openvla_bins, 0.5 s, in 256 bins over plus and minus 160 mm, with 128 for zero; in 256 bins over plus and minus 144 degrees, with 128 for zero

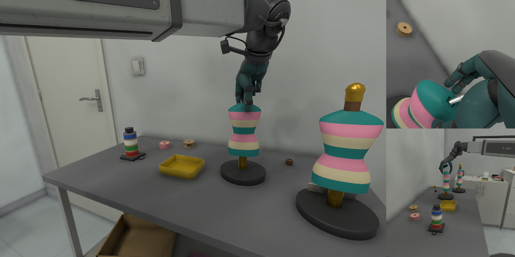R 152 -68 523, 5 97 24, 2 -24 97, 48, tips 14 13 122, 24 77 123, 6 75 123, -8 29 67, -18 31 59. Base. Camera 1094, -4 -97 -25

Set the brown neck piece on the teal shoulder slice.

163 102 121 128 128 128 129 129 131 128 128 128 128 128 126 128 128 130 136 128 129 133 128 128 128
